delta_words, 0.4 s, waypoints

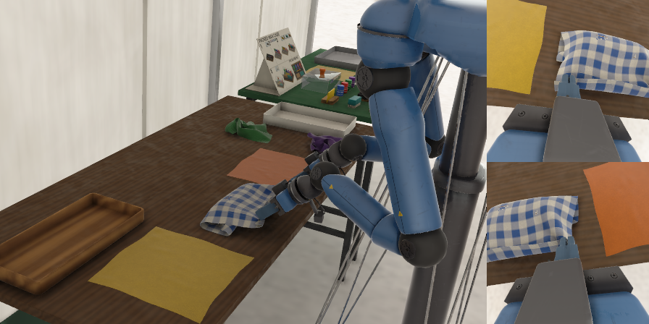R 214 746 1603, -64 70 32, 45 0 89, 3. L 108 746 1388, -63 70 33, 46 0 89, 1. Base. Camera 1632, 3 40 92, 100 -7 0

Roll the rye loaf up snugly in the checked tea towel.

R right 3 down 12 tipaway 0 open 3 L right 2 down 12 near 1 tipaway 0 close 1 B500500500
